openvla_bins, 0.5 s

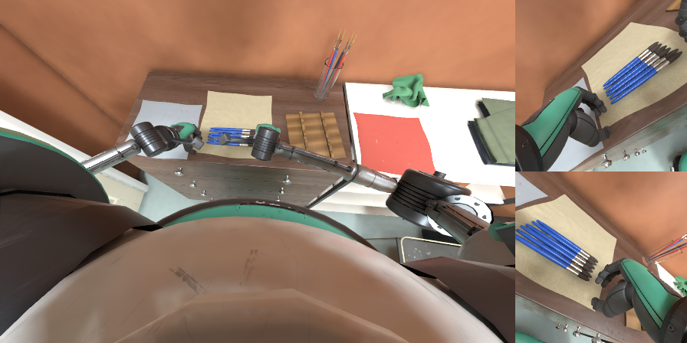R 13 -87 607, 0 38 93, 10 -92 37, 28, tips 15 26 124, 24 68 125, 7 69 125, -10 40 66, -21 39 60. L -221 -90 614, 0 39 92, -11 91 -39, 28, tips 15 -25 124, 23 -68 126, 6 -68 125, -10 -40 66, -21 -39 59. Base. Head 9 66. Camera 719, 0 -38 -92

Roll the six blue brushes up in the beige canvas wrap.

128 130 132 128 128 128 74 128 128 128 128 128 128 128 128 128 128 128 128 128 128 128 128 122 135 128 128 128 75 128 128 128 128 128 128 128 128 128 128 128 128 128 128 128 128 128 128 128 128
